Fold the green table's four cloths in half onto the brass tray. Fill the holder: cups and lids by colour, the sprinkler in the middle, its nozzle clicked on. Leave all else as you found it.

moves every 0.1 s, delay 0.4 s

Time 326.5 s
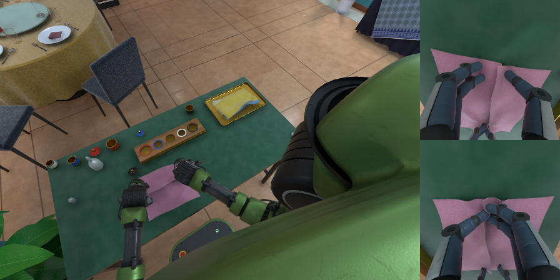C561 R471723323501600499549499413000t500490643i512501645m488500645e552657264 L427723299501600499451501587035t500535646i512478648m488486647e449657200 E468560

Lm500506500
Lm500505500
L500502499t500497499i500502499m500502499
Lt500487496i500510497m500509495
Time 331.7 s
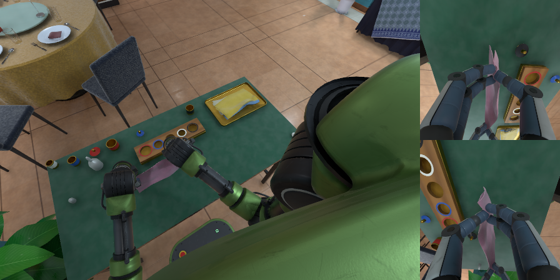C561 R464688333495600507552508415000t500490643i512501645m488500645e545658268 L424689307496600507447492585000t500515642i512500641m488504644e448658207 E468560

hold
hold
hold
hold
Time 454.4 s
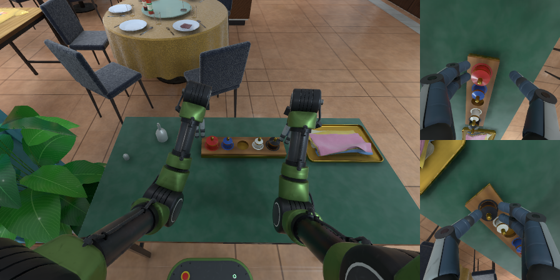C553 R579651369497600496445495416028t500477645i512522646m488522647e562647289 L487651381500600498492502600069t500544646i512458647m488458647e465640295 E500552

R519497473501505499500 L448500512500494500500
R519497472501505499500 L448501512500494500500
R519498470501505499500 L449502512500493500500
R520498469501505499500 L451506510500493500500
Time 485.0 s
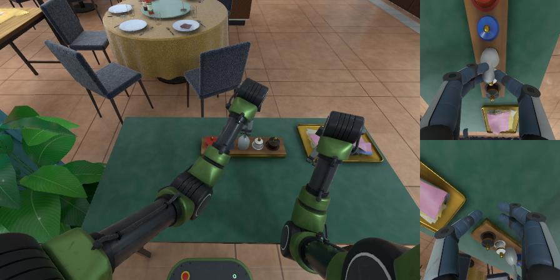C553 R598650344500600500433500426028t500477645i512522646m488522647e566654272 L536648377504600496517503598010t500514644i512490646m488485646e486629298 E500552

L498500499
hold
hold
L499500499
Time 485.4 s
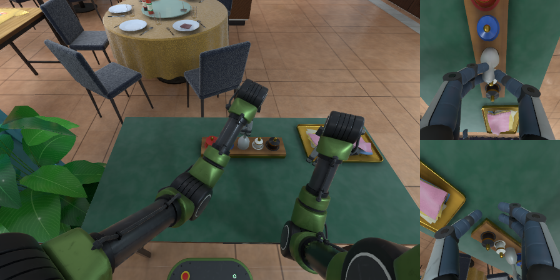C553 R598650344500600500433500426028t500477645i512522646m488522647e566654273 L537649377504600496517503598010t500514644i512490646m488485646e486629298 E500552

hold
Lt500491497i500506498m500510497
Lt500501500i500501500m500501500
Lt500502500i500499500m500499500
Lt500503500i500497500m500497500
Lt500503500i500496500m500496500
Lt500508500i500487500m500492500
Lt500511501i500484500m500486500
Lt500510501m500489500
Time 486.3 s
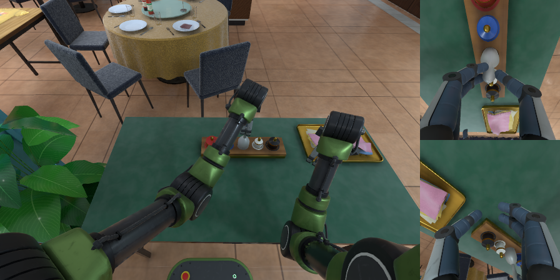C553 R598650344500600500433500426028t500477645i512522646m488522647e566654273 L536649377504600496517503598013t500517645i512489646m488483646e486629298 E500552

Lm500495500
hold
hold
Lt500501500
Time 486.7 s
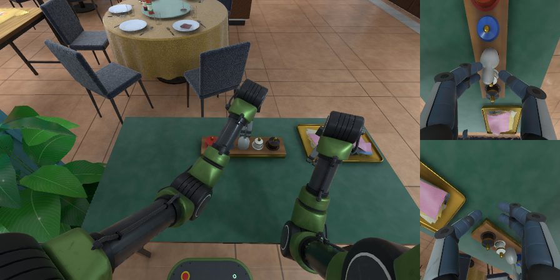C553 R598650344500600500433500426028t500477645i512522646m488522647e566654273 L536649377504600496517503598033t500525645i512476646m488473646e485629298 E500552

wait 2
L499490499
L498480498
L492470495500498500500
L485467491501496501500
L473473484501494502500
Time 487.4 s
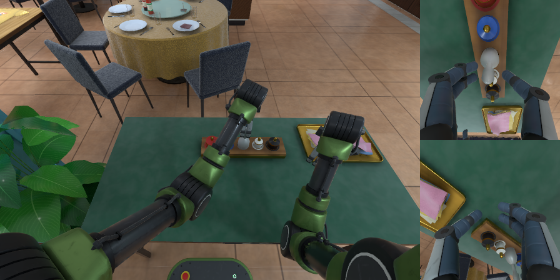C553 R598650344500600500433500426028t500477645i512522646m488522647e566654273 L536649377504600496517503598042t500530646i512471646m488471646e485629298 E500552

L463481478501493502500
L456490475500492502500
L454494474500493501500
L452497474500492501500
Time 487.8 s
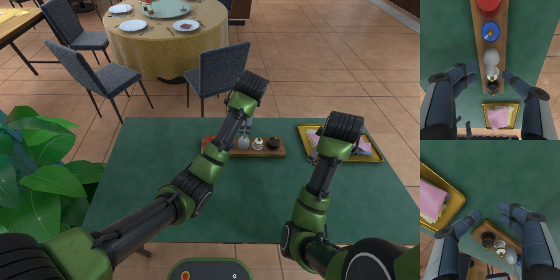C553 R598650344500600500433500426028t500477645i512522646m488522647e566654272 L534640375504600497515502599042t500530646i512471646m488471646e486628299 E500552

L452498475500492502500
L452499475500491502500
L451499476500491501500
L451500476500491501500
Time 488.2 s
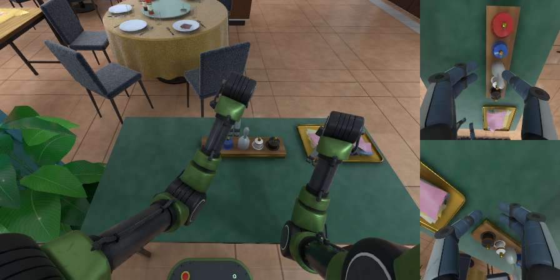C553 R598650344500600500433500426028t500477645i512522646m488522647e566654273 L520636367503600498506502600042t500530646i512471646m488471646e481634295 E500552

L451501477500491501500
L451501477500491501500
L451501478500491501500
L451501478500491501500
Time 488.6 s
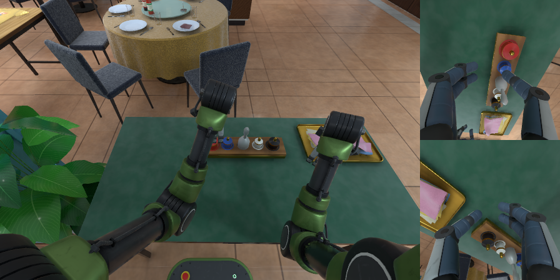C553 R598650344500600500433500426028t500477645i512522646m488522647e566654273 L504636359502600499496501600042t500530646i512471646m488471646e474641290 E500552

L451501479500491501500
L453502481500491501500
L458502483500492501500
L467501486500494501500
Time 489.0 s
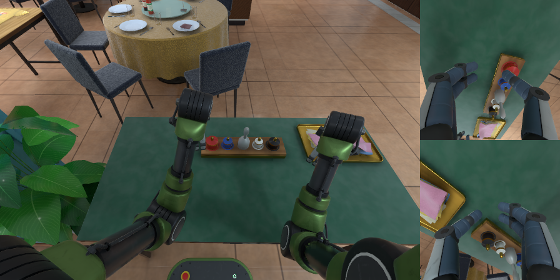C553 R598650344500600500433500426028t500477645i512522646m488522647e566654273 L488636352501600500485500599042t500530646i512471646m488471646e467646286 E500552

L477501490500496501500
L487500494
L494500497
hold
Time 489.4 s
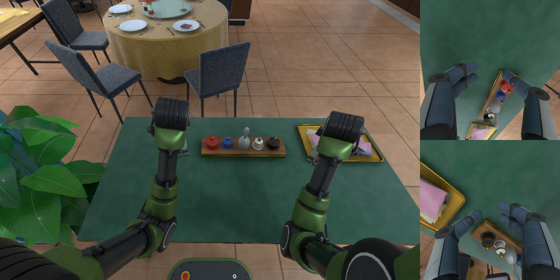C553 R598650344500600500433500426028t500477645i512522646m488522647e566654273 L473637346501600500476500597042t500530646i512471646m488471646e460650281 E500552

hold
hold
R498498497t500491500i500508500m500508500 L497500497500499500500t500509500i500491500m500492500
R496497496501499499500t500483500i500517500m500517500 L494501496501499500500t500517500i500483500m500483500
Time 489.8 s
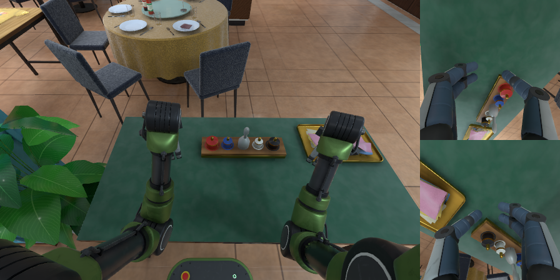C553 R598650344500600500433500426028t500477645i512522646m488522647e566654273 L468637344500600500473500596042t500530646i512471646m488471646e458651279 E500552

R493496494502499499500t500476500i500524500m500524500 L491502494502498501500t500524500i500476500m500476500
R491495492502498498500t500476500i500524500m500524500 L488503492t500522500i500478500m500478500
R490494491502498498500i500517500 L487503491503498501500
R490494491502498498500 L486503491503498501500
R490495492503498498500 L486503491503498501500
R490495492503498498500 L486504491503498501500
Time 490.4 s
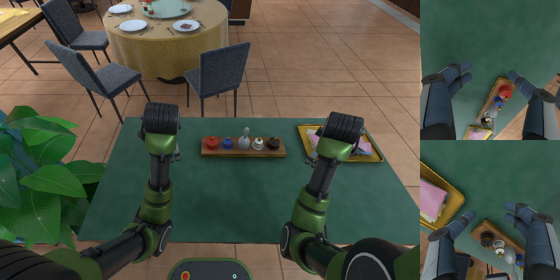C553 R597649343501600501434501425057t500462646i512536647m488536647e566655272 L467637343500600501472499596071t500545646i512457647m488456647e457652278 E500552

R490495491503498498500 L486504491503498501500
R490494491502498498500 L486504491503498501500
R490495491502498498500 L486503491503498501500
R490494491502498498500 L486503491503498501500
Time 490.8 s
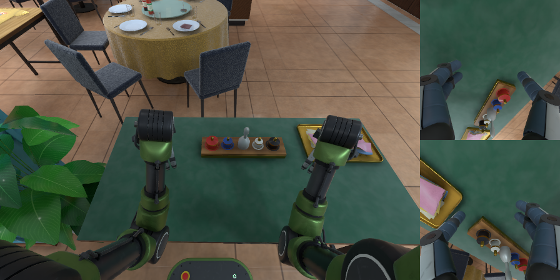C553 R594647340503600504435505424089t500446646i512552647m488552647e564656269 L462638341499600504470496595099t500559646i512443647m488443647e455654274 E500552

R490494491502498498500 L486503491503498501500
R490494492502498498500 L487504491503498501500
R490495492502498498500 L488504491503498501500
R492496493 L489503492502498501500
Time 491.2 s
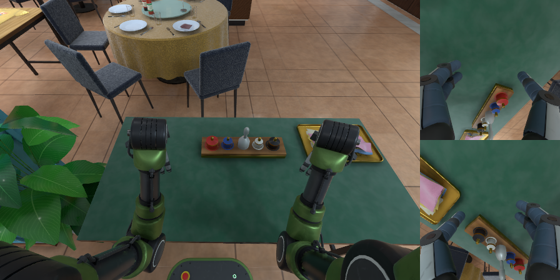C553 R591646338505600507437508422089t500446646i512553647m488552647e562657266 L458640338497600508468492594099t500559646i512443646m488443647e452656269 E500552

R494497494502499499500 L491502494502499501500
R495497495 L493501495501499501500
R497498497
hold
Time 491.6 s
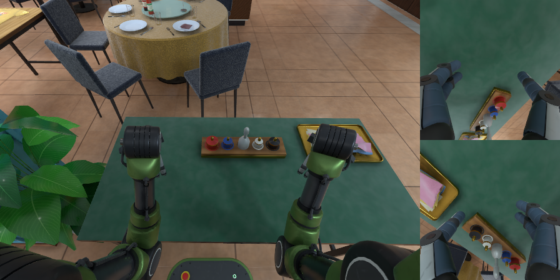C553 R588644335507599509439512421089t500446646i512553647m488552647e561658263 L453641335496599511466488593099t500559646i512443646m488443647e450658263 E500552

hold
hold
hold
hold
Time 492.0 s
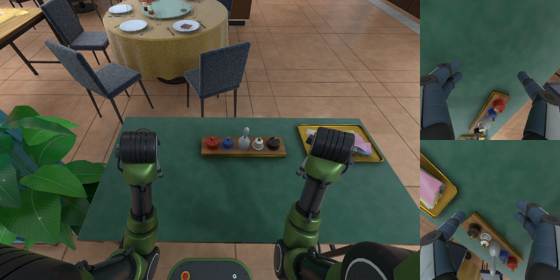C553 R586643334508599511440514421089t500446646i512553647m488552647e560658262 L451642334495599512464487592099t500559646i512443646m488443647e449658261 E500552

L500500499
L501500499
hold
hold
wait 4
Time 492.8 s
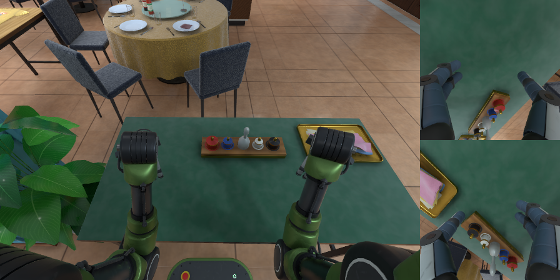C553 R586643334508599511440514421089t500446646i512553647m488552647e560658262 L451642334495599512464487592099t500559646i512443646m488443647e449658260 E500552

hold
hold
hold
hold
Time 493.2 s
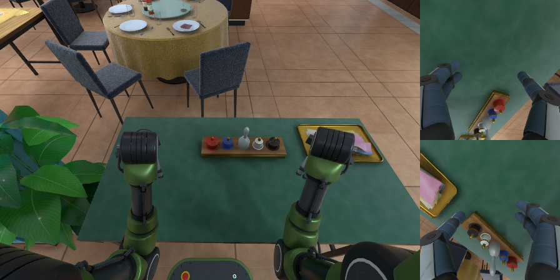C553 R586643334508599511440514421089t500446646i512553647m488552647e560658262 L451642334495599512464487592099t500559646i512443646m488443647e449658260 E500552

hold
hold
hold
hold
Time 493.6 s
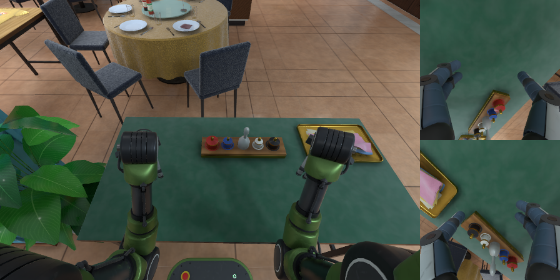C553 R586643334508599511440514421089t500446646i512553647m488552647e560658262 L451642334495599512464487592099t500559646i512443646m488443647e449658260 E500552

done
